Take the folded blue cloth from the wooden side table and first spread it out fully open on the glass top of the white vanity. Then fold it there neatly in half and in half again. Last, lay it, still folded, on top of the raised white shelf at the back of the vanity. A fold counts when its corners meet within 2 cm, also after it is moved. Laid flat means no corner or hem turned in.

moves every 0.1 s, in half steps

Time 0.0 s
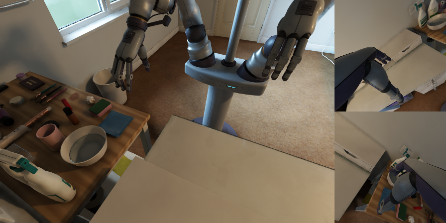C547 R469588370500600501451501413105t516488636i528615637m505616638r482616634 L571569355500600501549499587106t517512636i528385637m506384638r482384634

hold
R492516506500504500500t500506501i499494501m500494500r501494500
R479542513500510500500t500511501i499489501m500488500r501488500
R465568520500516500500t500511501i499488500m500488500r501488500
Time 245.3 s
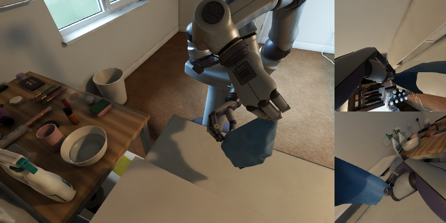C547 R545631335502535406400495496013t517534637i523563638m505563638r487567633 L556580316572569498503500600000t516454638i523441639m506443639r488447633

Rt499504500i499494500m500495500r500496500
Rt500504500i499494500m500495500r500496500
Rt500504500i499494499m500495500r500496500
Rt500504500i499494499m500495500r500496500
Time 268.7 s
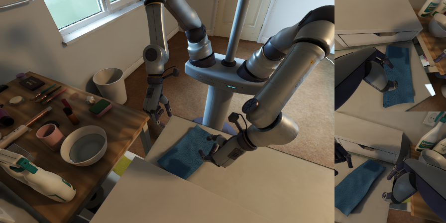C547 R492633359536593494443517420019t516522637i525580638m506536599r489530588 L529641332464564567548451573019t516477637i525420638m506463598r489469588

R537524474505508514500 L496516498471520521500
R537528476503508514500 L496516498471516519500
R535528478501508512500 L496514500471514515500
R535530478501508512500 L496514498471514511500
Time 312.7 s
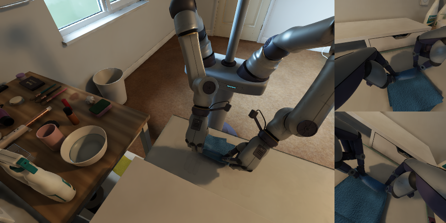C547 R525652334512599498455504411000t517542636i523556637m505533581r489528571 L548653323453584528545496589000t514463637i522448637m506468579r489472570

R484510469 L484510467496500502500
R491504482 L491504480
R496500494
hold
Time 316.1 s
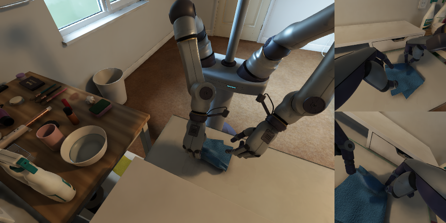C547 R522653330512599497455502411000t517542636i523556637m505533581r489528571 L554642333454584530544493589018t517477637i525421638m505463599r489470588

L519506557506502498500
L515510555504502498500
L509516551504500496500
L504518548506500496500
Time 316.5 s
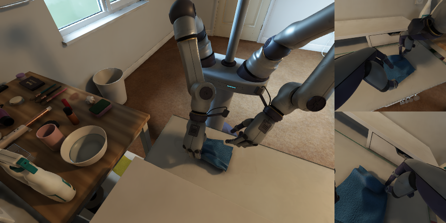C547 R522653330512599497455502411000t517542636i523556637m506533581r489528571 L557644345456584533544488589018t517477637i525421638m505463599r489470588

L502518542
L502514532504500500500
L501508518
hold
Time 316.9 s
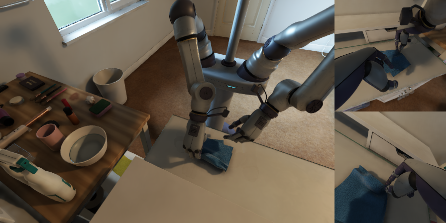C547 R522653330512599497455502411000t517542636i523556637m506533581r489528571 L557646351456583535544486589018t517477637i525421638m505463599r489470588

hold
L497502482504502498500
L494504460506502496500
L491504441506500496500
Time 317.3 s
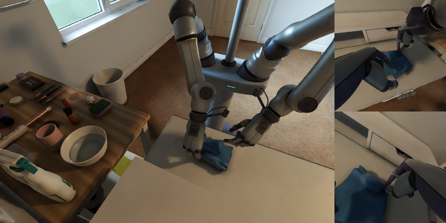C547 R522653330512599497455502411000t517542636i523556637m506533581r489528571 L557647345458582538545483588018t517477637i525421638m505463599r489470588

L489504435506498494500
L489510439506498494500
L491518447506500496500
L496526468
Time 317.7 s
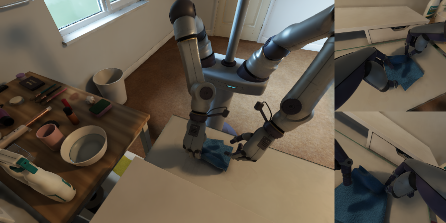C547 R522653330512599497455502411000t517542636i523556637m506533581r489528571 L555650333459581542545478587018t517477637i525421638m505463599r489470588

L497530486500498498500
L498530498
L500528500
L502518500
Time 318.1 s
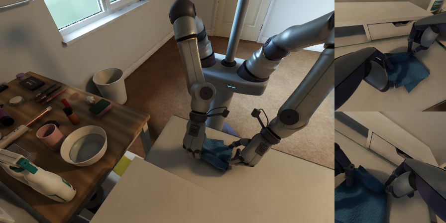C547 R522653330512599497455502411000t517542636i523556637m506533581r489528571 L554656332460582541544478587017t517477637i525422638m505463599r489470588

L502508500
R514500509 L513506511i500498500
R529500519 L531506522
R541500524 L541506528
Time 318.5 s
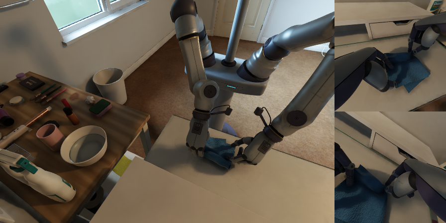C547 R526653333512599497455502411000t517542636i523556637m506533581r489528571 L558656335459582541543478587018t517477637i525422638m505463599r489470588

R543500526 L543506530
R543500528 L544508532i500498501
R543500528 L544506532
R543502528500500500500 L546508532
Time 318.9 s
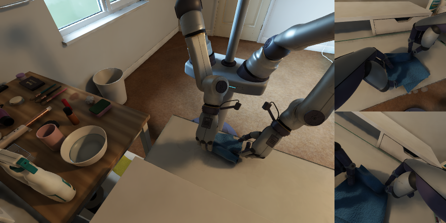C547 R536653339512599496455502411000t517542636i523556637m505533581r489528571 L567656341459582541543478587018t517477637i525420638m506463599r489470588

R541502526 L544508532
R543500526 L544508532
R543500528 L544508532
R543500528 L544508532
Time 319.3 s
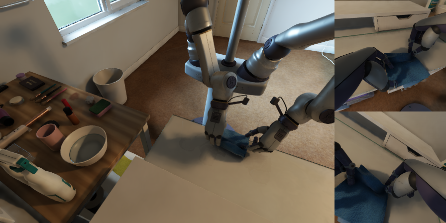C547 R545653345512599496455502411000t517542636i523556637m506533581r489528571 L577656347459582540543479587018t517477637i525420638m505463599r489470588

R541502526 L542508532
R527502517 L531508524i500500499
Li500500499
R500500500 Li500499500
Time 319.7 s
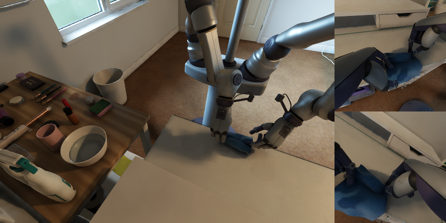C547 R550653348511599496455502411000t517542636i523556637m506533581r489528571 L582656350459582541544478587018t517477637i525421637m505463599r489470588

Li500499501
hold
hold
hold
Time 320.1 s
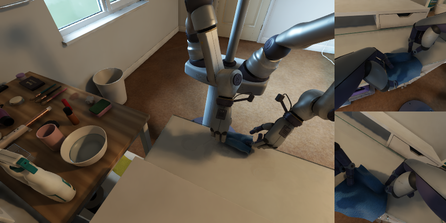C547 R550653348512599496455502411000t517542636i523556637m506533581r489528571 L582656350459582541544478587018t517477637i525421638m506463599r489470588

hold
hold
hold
Li500499501
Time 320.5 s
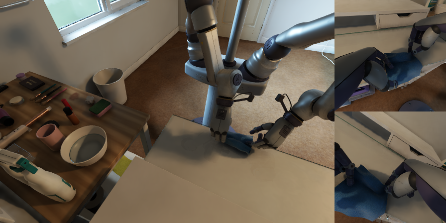C547 R550653348512599496455502411000t517542636i523556637m506533581r489528571 L582656350459582541544478587018t517477637i525421638m505463599r489470588

hold
hold
L500508506
hold
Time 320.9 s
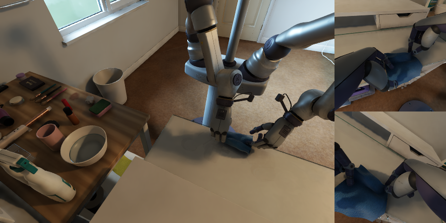C547 R550653348512599496455502411000t517542636i523556637m505533581r489528571 L582656350459582541543478587018t517477637i525422639m506463599r489470588

hold
L502494504
L502478504t500501500i500497500
L500468504
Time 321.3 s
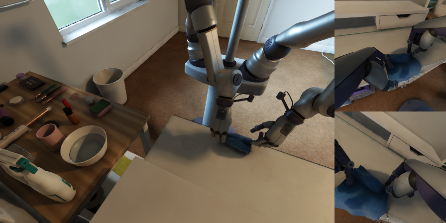C547 R550653348512599496455502411000t517542636i523556637m506533581r489528571 L582652350460582541543478587019t517477637i525420639m505463599r489470588

L500468502498504498500i500500499
L502478492487516487500
L507486484475528477500
L513488477465536470500
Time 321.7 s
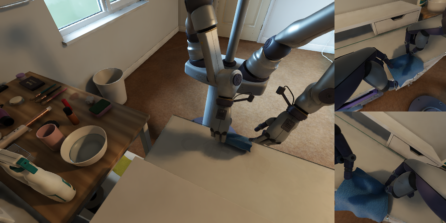C547 R550653348512599496455502411000t517542636i523556637m506533581r489528571 L584648348475590535554483582019t517478637i525420638m505463599r489470588

L517490475461536470500
L519488473461534472500
L521492475467530476500
L521490473465530478500
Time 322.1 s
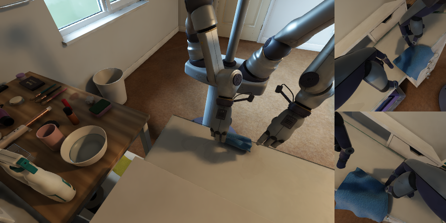C547 R550653348512599496455502411000t517542636i523556637m505533581r489528571 L589646341500599512571492570019t517478637i525420638m506463599r489470588

L524490469461532478500
L528490465459534480500
L534492466459534484500
L532490466460532492500
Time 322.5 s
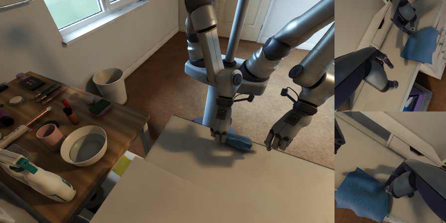C547 R550653348512599496455502411000t517542636i523556637m506533581r489528571 L596644332512597480586500551019t517478637i525420638m506463599r489470588

L534492464462526498500
L534492464464524504500
L536490464469522510500
L542490466473520517500
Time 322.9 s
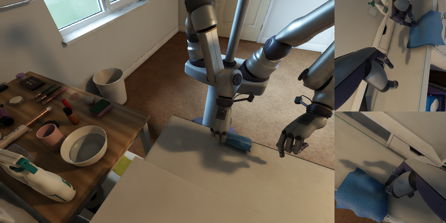C547 R550653348512599496455502411000t517542636i523556637m505533581r489528571 L603641323502589455593515534019t517478637i525420638m505463599r489470588

L545492476475516521500
L544496494481516525500
L535504524488518529500
L524510545496520534500
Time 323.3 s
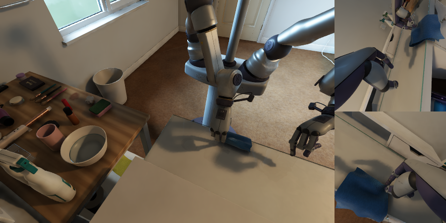C547 R550653348512599496455502411000t517542636i523556637m506533581r489528571 L611641324478581446591538520019t517478637i525420638m505463599r489470588

L513510551500522536500
L507512552502524538500
L507514554504524540500
L505514552504524538500
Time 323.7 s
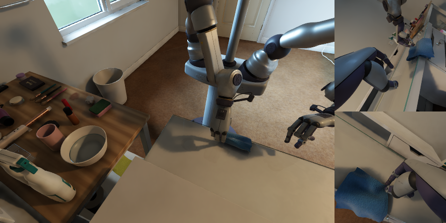C547 R550653348512599496455502411000t517542636i523556637m505533581r489528571 L612642336447571454578562506019t517478637i525420638m505463599r489470588

L503516550504524538500
L501516550506522534500
L495516550511516529500
L487518549513510523500
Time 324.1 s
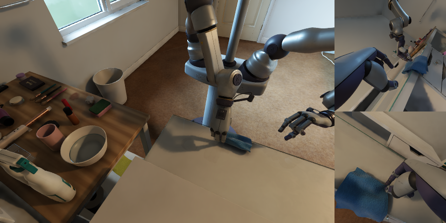C547 R550653348512599496455502411000t517542636i523556637m505533581r489528571 L610645348426558466561579501019t517478637i525420638m505463599r489470588

L480522543517504519500
L474524537517502515500
L466524530515504511500
L465524524512506509500
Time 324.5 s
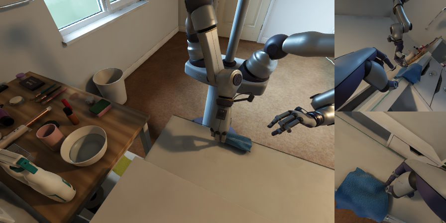C547 R550653348512599496455502411000t517542636i523556637m505533581r489528571 L604649356419553474553584509019t517478637i525420638m505463599r489470588

L469522518510506508500
L475518515508506506500
L481512511506504504500
L486510507504504504500
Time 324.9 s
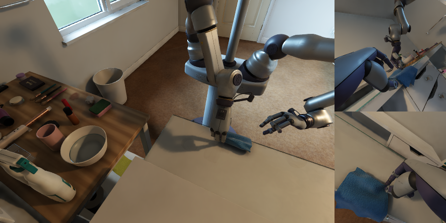C547 R550653348512599496455502411000t517542636i523556637m506533581r489528571 L598653359416550480549586512019t517478637i525420638m505463599r489470588

hold
hold
hold
R492500496500508500500
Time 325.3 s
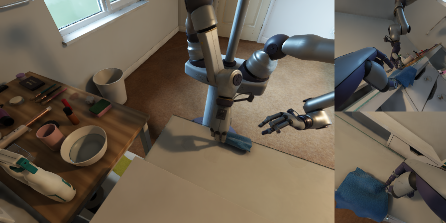C547 R549653348512599496454502411000t517542636i523556637m506533580r489528571 L598653359416550481549587512019t517478637i525420638m505463599r489470588

R485502489500516500500
R483502487500520500500
R481502487500520500500
R479500485500522500500
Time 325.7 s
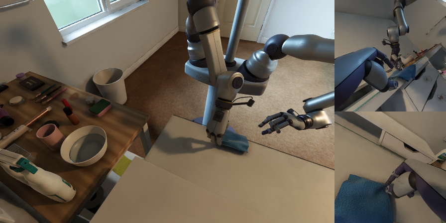C547 R545654345511599495442502419000t517542636i523556637m506533580r489528571 L598653359416550481549587512019t517478637i525420638m505463599r489470588

R479500487500522500500
R483500487500520502500
R485502489500516502500
R490502494500510500500
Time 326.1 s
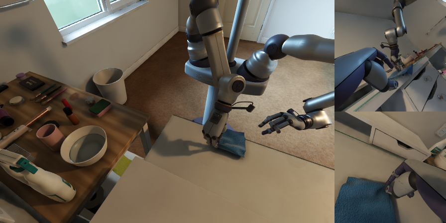C547 R541654342510599493431502427000t517542636i523556637m505533580r489528571 L598653359416550480549587512019t517478637i525420638m506463599r489470588

hold
R500500500
hold
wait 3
L476506499
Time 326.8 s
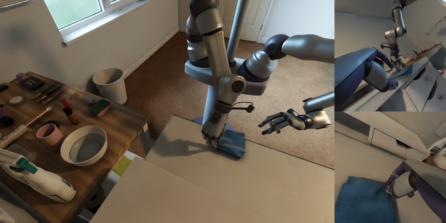C547 R541654342510599493431502428000t517542636i523556637m505533580r489528571 L598653359416550480549587512019t517478637i525420638m506463599r489470588

L452512496
L440514495
L440514495
L440510495
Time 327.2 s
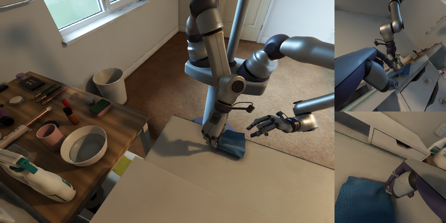C547 R541654342510599493431502428000t517542636i523556637m506533580r489528571 L584656358416550481549587512019t517478637i525420638m506463599r489470588

L448506495
L454502494
L460498494
L468492494
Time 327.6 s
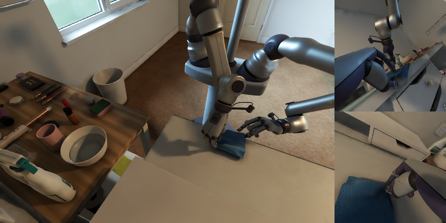C547 R541654342510599493431502428000t517542636i523556637m506533580r489528571 L575657357416550481549586512019t517478637i525420638m506463599r489470588

L478488495
L488482497
L494480498
L498488500
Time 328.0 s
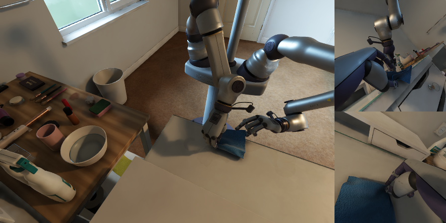C547 R541654342510599493431502428000t517542636i523556637m506533580r489528571 L572653356416550481549586512019t517478637i525420638m506463599r489470588

L500496500
hold
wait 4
Lt500493499i500504500
hold
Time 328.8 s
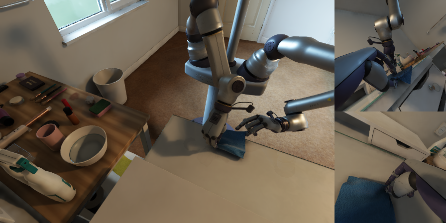C547 R541654342510599493431502428000t517542636i523556637m506533580r489528571 L572653356416550481549586512015t517474637i525422638m505463599r489470588

Li500504501
Lt500497500i500504500
Lt500498500i500505500
Lt500497501i500506500
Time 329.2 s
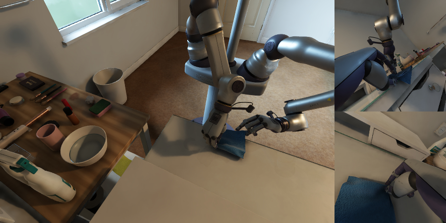C547 R541654342510599493431502428000t517542636i523556637m506533580r489528571 L572653356416550481549586512008t517470637i524428638m505463599r489470588

Lt500497500i500505500
Lt500496500i500505500
Lt500495500i500505500
Li500505500
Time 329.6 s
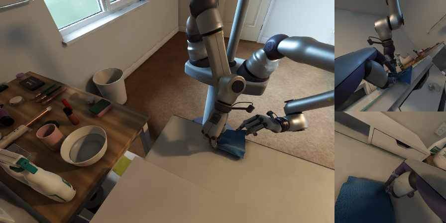C547 R541654342510599493431502428000t517542636i523556637m506533580r489528571 L572653356416550481549586512000t517465637i524435638m505463599r489470588

Lt500496500i500505500
Lt499495500i499505500
Lt499495500i499505500
Lt499495500i499506500
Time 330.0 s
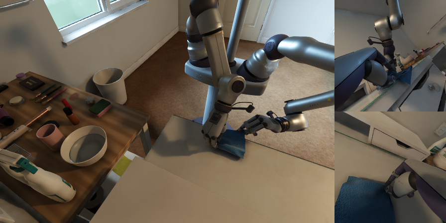C547 R541654342510599493431502428000t517542636i523556637m505533580r489528571 L572653356416550481549586512000t517462638i523441638m506463599r489470588

Lt500493499i500506499
Lt499493499i499506498
Lt499492499
hold
Lt500491499
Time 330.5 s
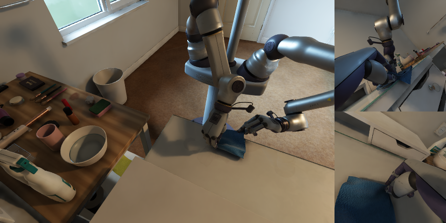C547 R541654342510599493431502428000t517542636i523556637m505533580r489528571 L572653356416550481549586512000t517460638i523444638m506462600r489470588

Lt499490499
Lt500488496i500506498m500502498
Lt501477491i498518492m500502495r500501496
Lt503467485i498529485r500502495
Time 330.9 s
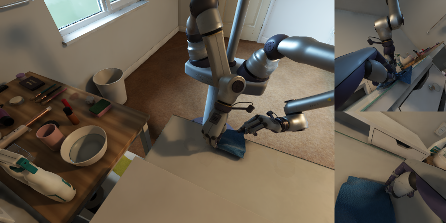C547 R541654342510599493431502428000t517542636i523556637m505533580r489528571 L572653356416550481549586512000t517458638i523444638m506463599r489470587

Lt503464484i497531483m500502495r500501495
Lm500502495r500501495
L500500498m500502495r500501495
Lm500502495r500501495
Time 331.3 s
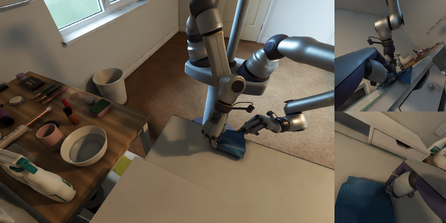C547 R541654342510599493431502428000t517542636i523556637m506533580r489528571 L572653356416550481549586512000t517457638i523445638m505463597r489472580

L502500498r500501495
Lm500502495r500501495
L502502498r500500495
Lr500500496
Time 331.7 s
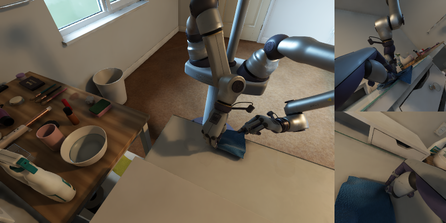C547 R541654342510599493431502428000t517542636i523556637m506533580r489528571 L573653355416550481549586512000t517457638i523445638m505463597r489473574

L502502498m500502495r500499497
hold
L502502498m500502495r500500499
L502502498
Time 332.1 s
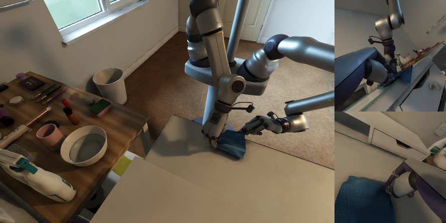C547 R541654342510599493431502428000t517542636i523556637m505533580r489528571 L573653355416550481549586512000t516457638i523445638m506463596r489472571

L502500498
hold
Lm500502495
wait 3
Rt503526489i498477487m500499500r500500501
R500498500t501509496i499493495m500500506r500501508
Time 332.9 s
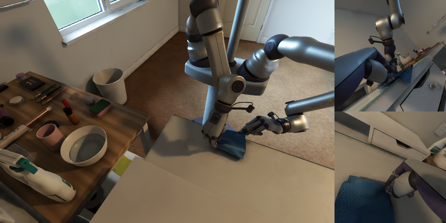C547 R541654342510599493431502428000t517542636i523557637m505532581r489528571 L573653355416550481549586512000t516457638i523445638m505463596r489472570

R500496500t500490500i501512500m500500511r500502515
R500496500t500483501i502519501m500502510r500503515
R500496500t500482501i502520501
R500492502t500491501i501510501m500504509
